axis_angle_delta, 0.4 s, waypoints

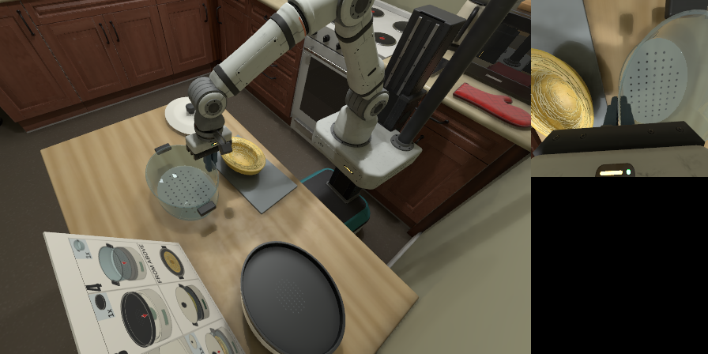R 645 -55 938, 8 0 -100, 99 7 8, 4. Base. Camera 808 390 1499, -39 -47 -79, -82 57 7

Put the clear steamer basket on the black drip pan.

position: -0.2 0.7 7.3; rotation: -0.08 -1.00 0.00 0.5; gripper: 0.0
base: 0.0 0.0 0.0
